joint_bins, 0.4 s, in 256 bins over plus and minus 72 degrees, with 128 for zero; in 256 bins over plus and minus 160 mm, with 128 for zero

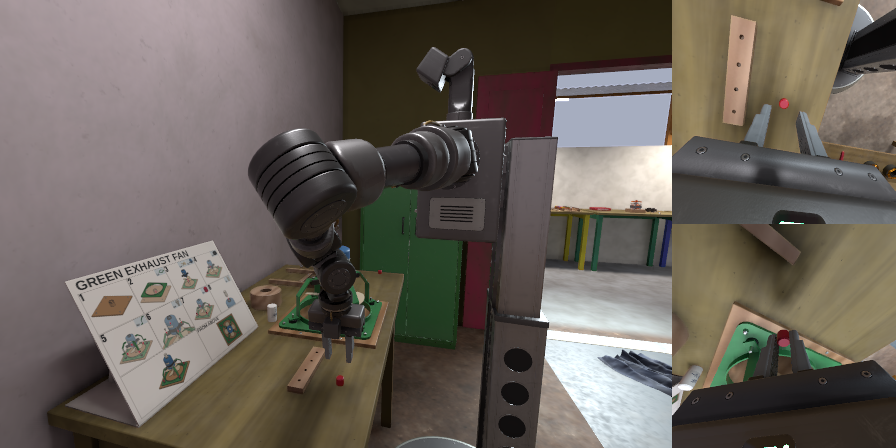R joints 84 24 -110 88 -64 8 14, 497 -170 79, -17 14 -97, -64 -76 0, 17. L joints 77 70 -119 137 -49 -27 -122, 270 329 77, 2 -22 -97, -100 -7 -1, 36. Torso joints 795. Base. Camera 51 950 459, 34 -93 -14, -94 -34 0

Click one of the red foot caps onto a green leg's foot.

127 111 129 115 127 130 133 0 126 128 125 126 133 126 124 84 128 128 128 128
